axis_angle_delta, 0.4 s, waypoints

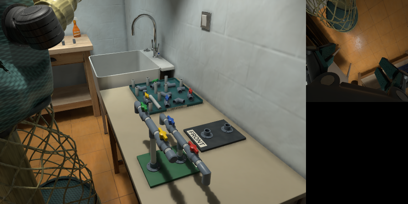R 269 349 312, 0 0 -100, 0 100 0, 112. Base. Camera -474 -941 653, 78 40 -48, 44 -90 -2

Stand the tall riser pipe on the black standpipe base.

position: -0.1 0.0 0.0; rotation: -0.04 -0.98 0.20 0.1
base: 3.0 0.0 -0.2
